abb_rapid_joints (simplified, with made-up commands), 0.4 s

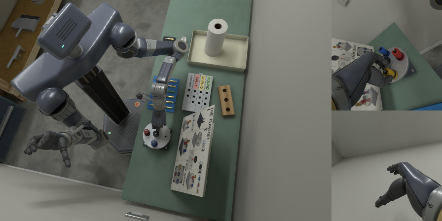R joints 8 29 12 141 1 -12 6, 350 -303 617, 82 -26 50, -52 -1 85, 96, tips 15 -12 123, 21 106 124, 4 106 125, -13 107 122, -28 104 102. L joints 52 60 -91 119 57 -67 9, 389 58 110, 0 1 -100, -57 82 1, 18, tips 17 -31 124, 23 -63 124, 6 -64 125, -10 -40 62, -21 -39 56. Torso joints 634. Base. Camera 700 -117 1271, -26 21 -94, 75 66 -6
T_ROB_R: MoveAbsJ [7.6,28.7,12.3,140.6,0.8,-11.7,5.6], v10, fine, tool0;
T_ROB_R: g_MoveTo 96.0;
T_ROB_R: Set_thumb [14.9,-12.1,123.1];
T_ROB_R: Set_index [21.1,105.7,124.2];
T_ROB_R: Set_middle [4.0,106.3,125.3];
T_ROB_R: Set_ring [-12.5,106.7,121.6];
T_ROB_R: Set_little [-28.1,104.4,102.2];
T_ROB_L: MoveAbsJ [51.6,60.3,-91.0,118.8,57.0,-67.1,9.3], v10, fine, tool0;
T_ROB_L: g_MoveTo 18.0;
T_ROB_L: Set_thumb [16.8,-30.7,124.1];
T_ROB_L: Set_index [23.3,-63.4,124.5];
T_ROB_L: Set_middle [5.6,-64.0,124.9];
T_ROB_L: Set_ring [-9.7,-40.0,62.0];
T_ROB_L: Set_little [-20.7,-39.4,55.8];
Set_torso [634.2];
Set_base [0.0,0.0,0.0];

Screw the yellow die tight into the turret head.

T_ROB_R: MoveAbsJ [7.7,28.7,12.3,140.5,0.9,-11.7,5.6], v10, fine, tool0;
T_ROB_R: Set_thumb [14.9,-12.0,123.1];
T_ROB_L: MoveAbsJ [43.4,66.5,-85.3,99.2,95.3,-73.7,-50.5], v200, fine, tool0;
T_ROB_L: g_MoveTo 3.9;
T_ROB_L: Set_thumb [14.6,-42.3,121.2];
T_ROB_L: Set_index [23.3,-59.3,124.4];
T_ROB_L: Set_middle [6.0,-57.1,122.9];
T_ROB_L: Set_ring [-9.7,-40.0,58.0];
T_ROB_L: Set_little [-20.9,-39.7,52.9];
Set_base [0.1,-0.2,0.0];
